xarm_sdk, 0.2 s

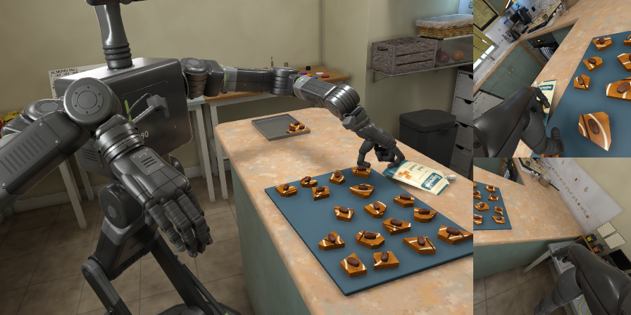R 401 -267 1133, 0 0 -100, 100 0 0, 96, tips 15 -12 123, 21 106 124, 4 106 125, -13 107 122, -28 104 102. L 540 370 964, 0 -1 -100, -94 -33 1, 27, tips 16 -18 107, 16 -76 107, 7 -44 74, -10 -40 66, -21 -39 59. Base. Camera 773 -568 1458, -56 72 -42, 81 57 -10
right.set_servo_cartesian([401.3, -266.8, 1132.7, -180.0, 0.0, 90.0])
right.set_gripper_position(850)
right.move_thumb(14.9, -12.0, 123.1)
right.move_index(21.1, 105.6, 124.2)
right.move_middle(3.9, 106.3, 125.3)
right.move_ring(-12.5, 106.7, 121.6)
right.move_little(-28.2, 104.3, 102.2)
left.set_servo_cartesian([540.1, 370.2, 964.5, 179.6, -0.3, -70.5])
left.set_gripper_position(239)
left.move_thumb(16.3, -17.9, 106.6)
left.move_index(16.1, -76.1, 107.5)
left.move_middle(6.6, -43.6, 73.7)
left.move_ring(-9.5, -40.2, 65.7)
left.move_little(-20.9, -39.2, 59.4)
base.move(0.0, 0.0, 0.0)

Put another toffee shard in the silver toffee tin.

right.set_servo_cartesian([401.5, -267.2, 1132.1, -179.9, -0.1, 90.0])
left.set_servo_cartesian([599.7, 321.1, 964.2, 180.0, 0.0, -64.5])
left.set_gripper_position(238)
left.move_thumb(16.3, -18.1, 107.2)
left.move_index(16.0, -76.1, 107.4)
left.move_middle(6.6, -43.9, 73.1)
left.move_ring(-9.6, -40.3, 65.3)
left.move_little(-21.6, -39.3, 58.9)
base.move(0.1, 0.0, 0.0)
